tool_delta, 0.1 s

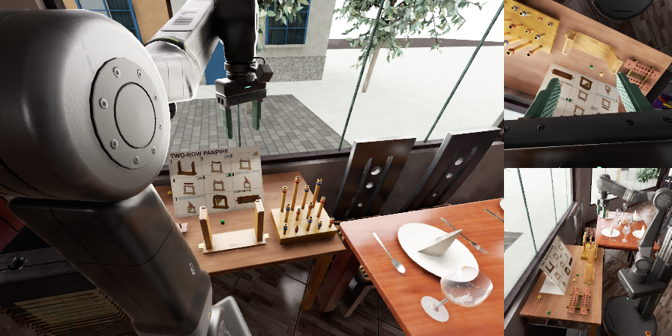R -23 217 471, 0 100 0, -79 0 -61, 73. Base. Camera 766, 0 59 81, 100 0 0

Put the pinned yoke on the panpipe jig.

R472524537500500489485 B500500500
